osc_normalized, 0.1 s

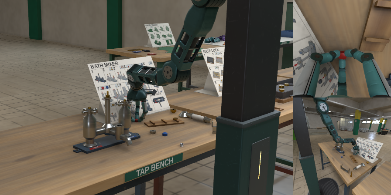R 540 -89 875, 0 0 -100, -66 75 0, 15, tips 0 -15 152, 14 8 152, -14 8 152. Base. Camera -919 1283 1465, 69 -68 -24, -70 -72 1

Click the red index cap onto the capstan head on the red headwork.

[0.000, 0.000, 0.000, 0.000, 0.000, 0.000, 1.00, 0.000, 0.000, 0.000, 0.000, 0.000, 0.000, 0.000, 0.000, 0.000, 0.000, 0.000, 0.000]
